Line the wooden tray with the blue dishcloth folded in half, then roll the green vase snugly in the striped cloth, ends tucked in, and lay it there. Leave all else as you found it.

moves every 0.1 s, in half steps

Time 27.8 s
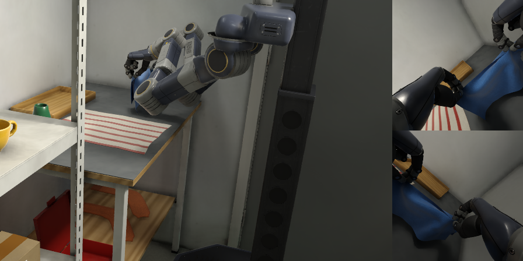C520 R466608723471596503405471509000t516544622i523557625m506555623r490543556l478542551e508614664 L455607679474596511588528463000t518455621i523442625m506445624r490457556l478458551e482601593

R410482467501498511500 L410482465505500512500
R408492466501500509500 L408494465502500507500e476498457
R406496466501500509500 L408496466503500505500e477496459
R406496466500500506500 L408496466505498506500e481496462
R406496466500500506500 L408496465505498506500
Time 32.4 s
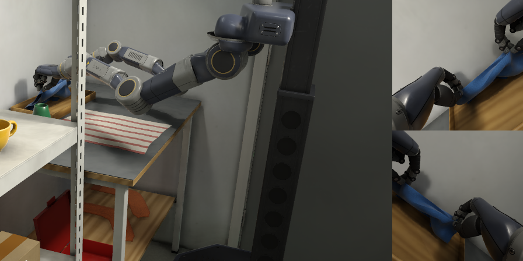C520 R387623695455589503411455506000t516544622i523557625m506555623r490543556l478542551e498602654 L377623651458589517583545467000t518455621i523443625m506445624r490457556l478458551e472597574

R534538492499498489500 L537538491495500490500
R530538493500498487500 L533538494495500490500
R527536494500500487500 L529536495495500490500
R525532493499500489500 L525534495497500491500
R516520497498500493500t500508497i499493497m500497499r500499502l500499501 L516520495498500493500t499493497i499507497m499504498r500501502l500501501
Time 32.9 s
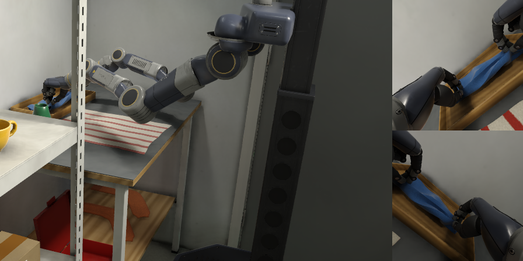C520 R395634693465594503407465506000t516544622i523557625m506555623r490543556l478542551e503607652 L386634649467593513587536465000t518455621i523443625m506445624r490457556l478458551e475603572

Rt499496501i500500499m500503501r500498506l501498505 Lt498505501i500500499m500498500r500501503l500501503
Rt499488502i500505500m500507502l501497506 Lt497513503i500495500m500493501r500502508l501503506
R503498499t499486503i500506501m500508502l500499505 Lt497515503i500494500m501492501r500501505l501502507
R503498499t499490502m500505501r500500502l500500502 Li500495501m500494501
Rt500496501r500500502l500500502 Lt500504500r500500502l500500502
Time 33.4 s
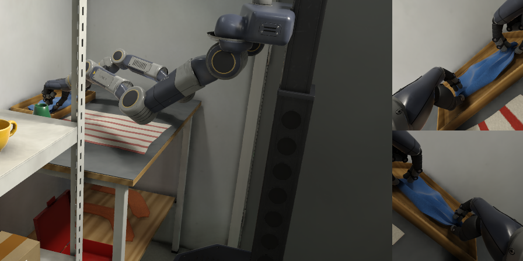C520 R396635693466594502406466506016t515531624i523562626m506563625r490541562l478539557e503607652 L386634649468594512587534465017t515469624i524437625m506437625r490459563l479461559e475603572

Rr500500502 Lr500500502l500500501
Rt500497500i500503500m500503500r500500502l500500502 Lt500503500i500497500m500497500r500500502
Rt500492500i500508500m500509500r500500502 Lt500508500i500492500m500492500r500500502
Rm500508500r500500502l501500501
hold
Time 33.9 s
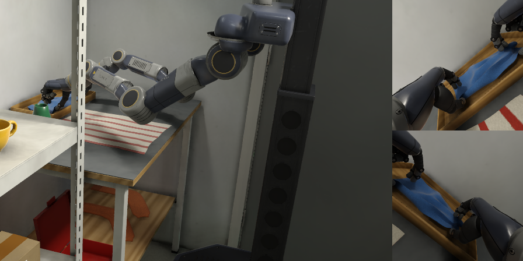C520 R396635693466594502406466506032t515523625i524570626m506571625r490541565l479539559e503607652 L386634649468594512587534465032t515476624i524429626m506429625r490460566l479461560e475603572

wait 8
R503496499
L501498498
hold
hold
hold
hold
hold
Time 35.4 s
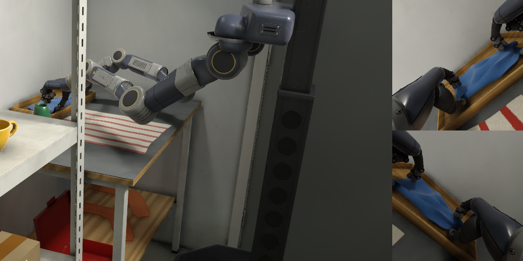C520 R396634693466594502406466506034t515522625i524571626m506571625r490541566l479539559e503607652 L386634649468594512587534465034t515477624i524429626m506429625r490460566l479461560e475603572

R496478501500502494500
R490462505499504485500t500499500i500501500m500501500
R483470507497506476500 L503498499
R476488509496508467500
R475496511496508465500
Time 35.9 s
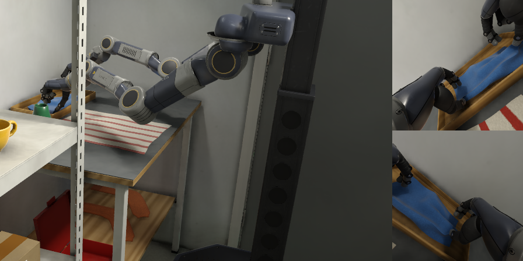C520 R392629695487599501402487512035t515522625i524572626m506572625r490541566l479539559e494595657 L386634649468594512587534465034t515477624i524429626m506429625r490460566l479461560e475603572

R480496510497508470500
R489496507499506483500
hold
R503498497500500500500
hold
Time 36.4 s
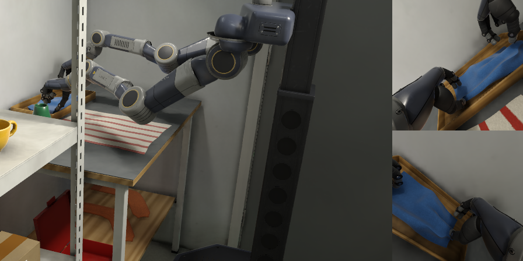C520 R390629696498600500401498515035t515522625i524572626m506572625r490541566l479539559e489584666 L386634649468594512587534465034t515477624i524429626m506429625r490460566l479461560e475603572

hold
L499480502498498493500
L499464504495498484500
L496470505491498476500
L495486503486496470500
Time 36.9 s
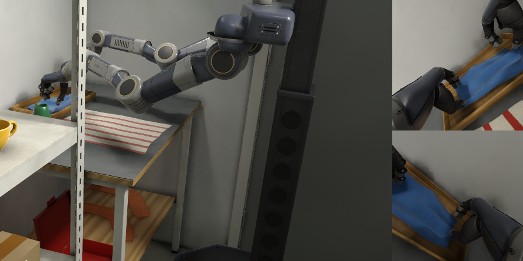C520 R390629696498600500401498515035t515522625i524572626m506572625r490541566l479539559e489584666 L385629649482598507592520466034t515477624i524429626m506429625r490460566l479461560e471596576

L493492502487496469500
L495494503491498470500
L502496501495498482500
L504496499497500495500
L503498497
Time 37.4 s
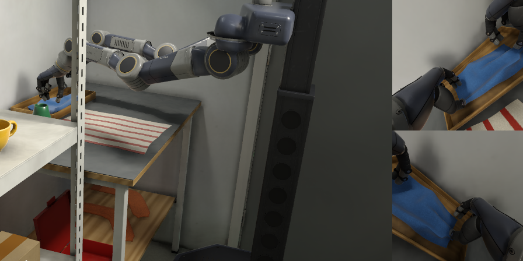C520 R390629696498600500401498515035t515522625i524572626m506572625r490541566l479539559e489584666 L385629650500600500594500466034t515477624i524429626m506429625r490460566l479461560e469582588

hold
hold
hold
R507514498t500494500i500506500m500505500
R512530495499502502500t500497500i500504500m500503500
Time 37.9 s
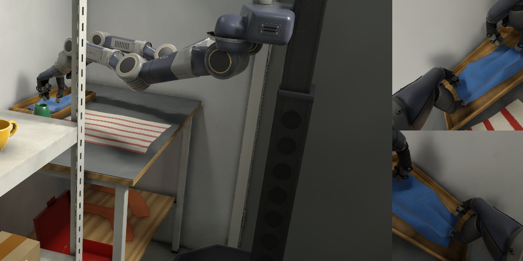C520 R390632696498600500401498515041t515519625i524575626m506575625r490541566l479539559e489585665 L385629650499600500594501466034t515477624i524429626m506429625r490460566l479461560e469582588

R510534495t500494500i500506500m500505500
R505528497502502501500
R504526499
R505522497t500497500i500502500m500503500
R503512499t500495500i500504500m500505500
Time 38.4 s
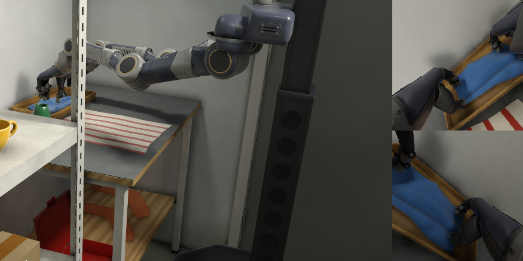C520 R391638696497600501401497517050t514514624i524580626m506580625r490541566l479539559e491589665 L385629650499600500594501466034t515477624i524429626m506429625r490460566l479461560e469582587

R500506500t501496500i500503500m500503500
R500506500t501490500i500507500m500507500
R500506500t501493500i500503500m500503500
R500506500t501486499i500508499m500508500
R500506500t501490499i500503499m500503500
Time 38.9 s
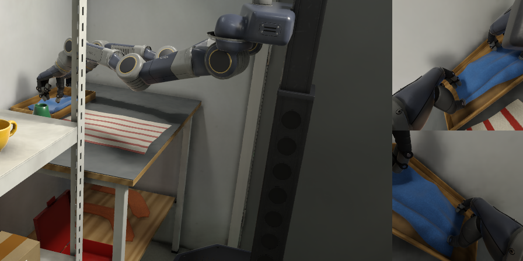C520 R389639696498600501401498517069t515505624i524588625m506588625r490541566l479539559e490587667 L385629650499600500594501466034t515477624i524429626m506429625r490460566l479461560e469582588

R500506500t501484499i500509500m500509500
R500504500t501487499
Rt500489499
R504504499
Rt500497500
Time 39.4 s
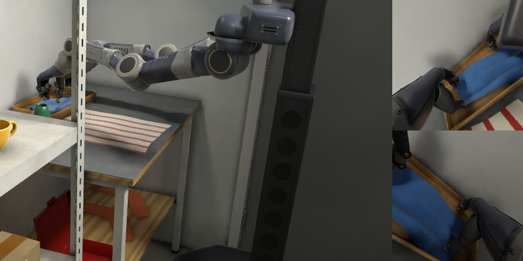C520 R388639696498600501401498517089t516492623i524596626m506595625r490541566l479539559e490585669 L385629650499600500594501466034t515477624i524429626m506429625r490460566l479461560e469582588

Rt500499500
Rt499501500
R504502499499500502500t499502500
R500500500501500509500t499504501
R496496501502500513500t499505501
R494496500503500516500t499507501
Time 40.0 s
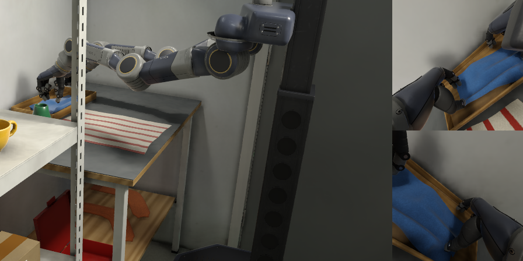C520 R387638697492600501402492517088t515493624i524596626m506595625r490541566l479539559e490587667 L385629650499600500594501466034t515477624i524429626m506429625r490460566l479461560e469582588

R491496501503500518500t500508501
R491496501503500518500t500507501
R493494502503500516500t501507501
R500484500503500511500e501508484
R506472500t501505501
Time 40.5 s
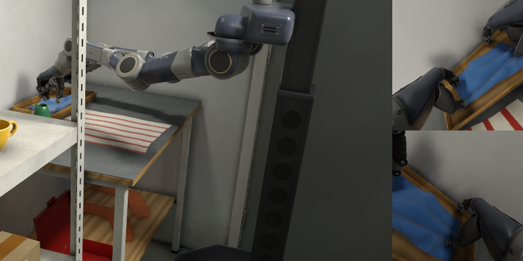C520 R385635697480598503404479517080t515500625i524596626m506595625r490541566l479539559e492592662 L385629650499600500594501466034t515477624i524429626m506429625r490460566l479461560e469582588

R509464499t500501500
R509466497t500498500
R507478498
Rt500497500
hold
R503498499
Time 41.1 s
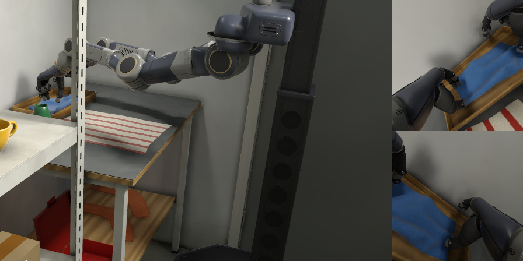C520 R386629697479598504404479517082t515498625i524596626m506595625r490541566l479539559e492592660 L385629650499600500594501466034t515477624i524429626m506429625r490460566l479461560e469582587

R505492497 L507494498
R521470492 L521472492
R540448486 L539448483
R558436470 L558436470e493528443
R570436457 L572438458
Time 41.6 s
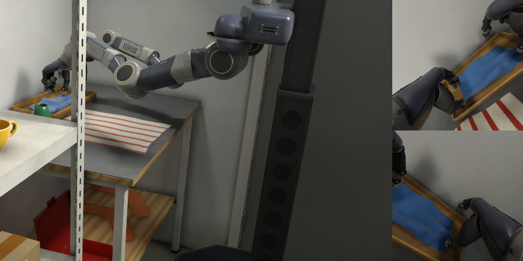C520 R393620694479598504404478517083t515498625i524596626m506595625r490541566l479539559e495596652 L392619647498600500594502467034t515477624i524429626m506429625r490460566l479461560e468587578

R570448445494500500500 L581450442500502500500
R561458433489502501500e524514445 L584462428500506500500
R546474422485504501500 L582476419500508500500
R534486414480504502500 L579490410500510500500
R528492412479506502500 L576496407500510500500e537550424
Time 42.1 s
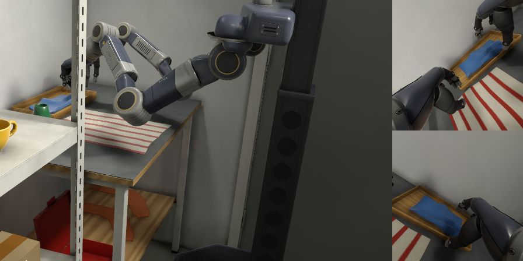C520 R407610677477597496405478521083t515498625i524596626m506595625r490541566l479539559e503602637 L412610629496600502593504463034t515477624i524429626m506429625r490460566l479461560e473602558

R527492414478506503500 L576498407500512500500
R527492414478506503500 L576498407498512499500
R525492414478506503500e535506455 L576498407498512499500
R525494414478506503500e537504455 L576498407500512500500
R527494414478506503500 L576498407500510500500
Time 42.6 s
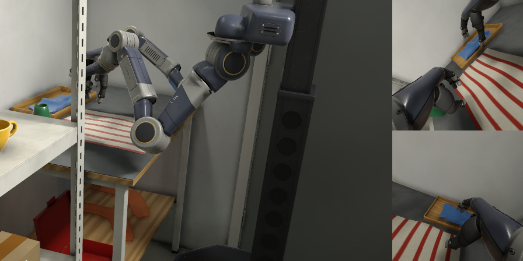C520 R414608649472593475407480532083t515498625i524596626m506595625r490541566l479539559e513605624 L435610601495600503588506452034t515477624i524429626m506429625r490460566l479461560e489615540

R527494416478506503500 L576498407500510500500
R525494416477506505500 L575498409499512502500
R525494414477506505500 L575498409499512502500
R524496411475506505500e546504466 L576498407500514500500t500502500i500499500m500499500e575524482
R515508406469506505500e548504469 L568498404499518497500e567510467
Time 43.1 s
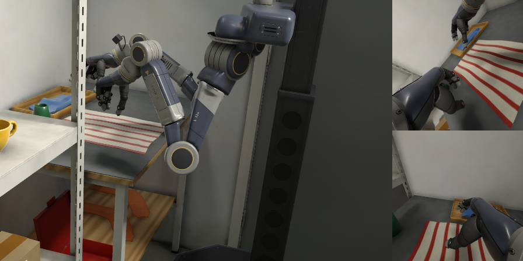C520 R420606626466585459410483541083t515498625i524596626m506595625r490541566l479539559e527608615 L453609577493600505583509444034t515477624i524429626m506429625r490460566l479461560e512626533

R502522400464508507500e549508478 L560500404495524496500t500503500i500497500m500497500e562494444
R492534399457510509500 L551504407494530494500e558478430
R486540399455512511500 L543504411494532492500t500503500i500497500m500497500e555468425
R485542409457510509500 L536502419494530492500i500498500m500498500e550464430
R487536422462508509500 L531502430494526494500e537468449
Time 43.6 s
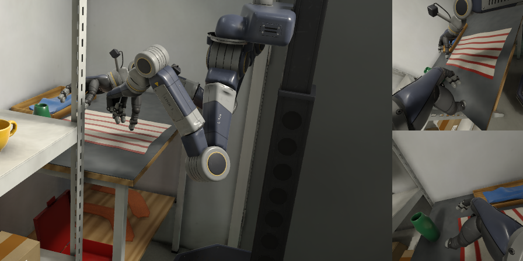C520 R418615595455559433416496554083t515498625i524596626m506595625r490541566l479539559e539610611 L469610549498600502564503424042t514482624i524425626m506425625r490460566l479461560e528620517

R492520453475506505500 L520502458495516496500i500499500m500499500e521482475
L508500488
hold
R503498503 L501498503500500500500
hold
